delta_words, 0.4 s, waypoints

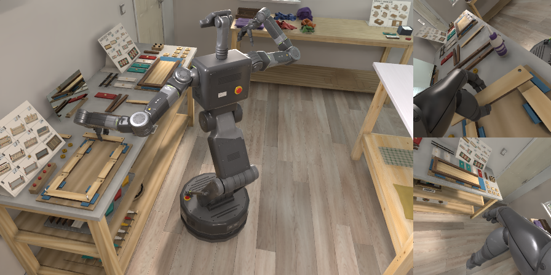R 268 756 2003, 0 100 0, -72 0 69, 96, tips 15 -12 123, 21 106 124, 4 106 125, -13 107 122, -28 104 102. L -554 1041 1327, 1 100 0, -20 1 -98, 33, tips 15 -23 124, 24 -71 125, 6 -71 125, -9 -36 61, -21 -40 53. Base. Camera 1119, 1 62 79, 100 -1 0

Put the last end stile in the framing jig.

R right 0 tipaway 0t500500500i500500500m500500500r500500500l500500500 L down 8 near 1 tipaway 0 close 15t501484496i499509498m500508498r500500500l500500500 B500500500
